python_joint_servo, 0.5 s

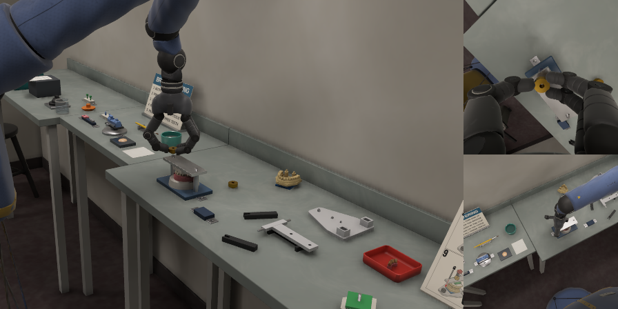R joints 126 19 -126 123 -54 16 -138, 612 -37 907, 1 0 -100, 84 -55 1, 17, tips 0 -21 158, 15 18 159, -15 19 159. Torso joints 587. Camera -23 -1300 1413, 52 78 -34, 84 -54 4
arm.servo_j([2.199, 0.340, -2.192, 2.152, -0.947, 0.283, -2.413])
arm.gripper.move(0.017)
arm.move_thumb(0.000, -0.021, 0.158)
arm.move_index(0.015, 0.018, 0.159)
arm.move_middle(-0.015, 0.019, 0.159)
torso.move(0.587)

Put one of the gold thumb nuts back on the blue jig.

arm.servo_j([2.185, 0.338, -2.196, 2.151, -0.944, 0.267, -2.413])
arm.gripper.move(0.002)
arm.move_thumb(0.000, -0.016, 0.155)
arm.move_index(0.015, 0.013, 0.157)
arm.move_middle(-0.015, 0.015, 0.157)
